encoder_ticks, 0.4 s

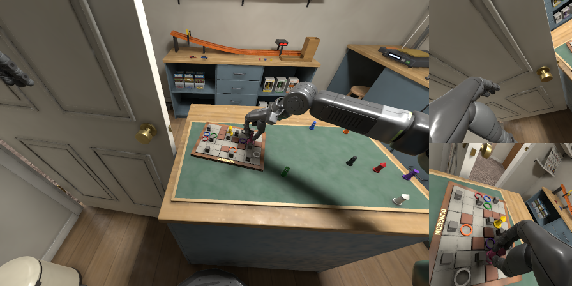R joints 99 56 -94 98 88 -51 6, 552 -220 922, 0 0 -100, 80 60 0, 5, tips 15 35 124, 24 55 126, 6 57 125, -10 43 56, -22 42 51. L joints 120 65 -66 107 -92 103 -140, 427 323 1190, 0 0 -100, -100 0 0, 96, tips 15 12 123, 21 -106 124, 4 -106 125, -13 -107 122, -28 -104 102. Torso joints 238. Base. Camera 122 -11 1329, 70 -10 -70, -13 -99 1
3172,2681,974,3158,3049,1465,2119,5,15,35,124,24,55,126,6,57,125,-10,43,56,-22,42,51,3412,2789,1294,3260,1007,3224,458,96,15,12,123,21,-106,124,4,-106,125,-13,-107,122,-28,-104,102,238,0,0,2048

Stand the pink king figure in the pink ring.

3159,2679,971,3157,3040,1478,2120,0,17,48,120,22,48,123,6,50,123,-10,43,56,-22,42,51,3412,2789,1294,3260,1007,3224,457,96,15,12,123,21,-106,124,4,-106,125,-13,-107,122,-28,-104,102,238,0,0,2048
